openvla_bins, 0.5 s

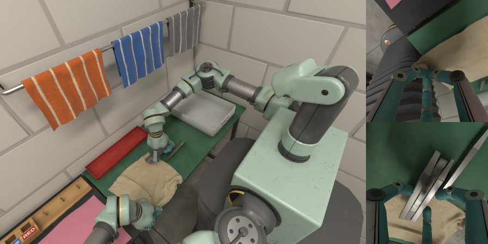R -107 151 932, 3 70 71, 76 45 -47, 44, tips 0 -36 136, 20 14 131, -25 14 134. L -109 352 745, 30 45 84, -77 -41 49, 0, tips 0 9 144, 5 -3 142, -5 -3 141. Base. Camera 1625, -3 -70 -72

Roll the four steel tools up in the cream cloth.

122 153 104 128 125 125 51 128 128 128 128 128 128 128 128 128 128 128 128 128 128 128 48 128 128 128 128 128 128 128 128 128 128 128 128
